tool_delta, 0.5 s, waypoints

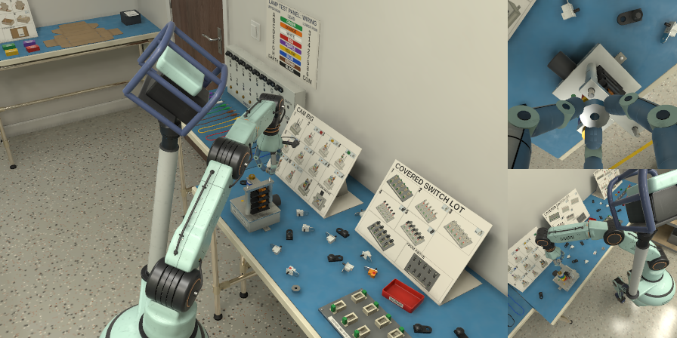R 50 1060 1602, -1 100 -1, -72 -1 -69, 22, tips 0 -17 146, 18 11 146, -16 10 146. Base. Camera 1284, 0 55 83, 100 1 0

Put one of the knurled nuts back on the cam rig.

R499497525501499500485t500507497i491496496m510494495 B500500500
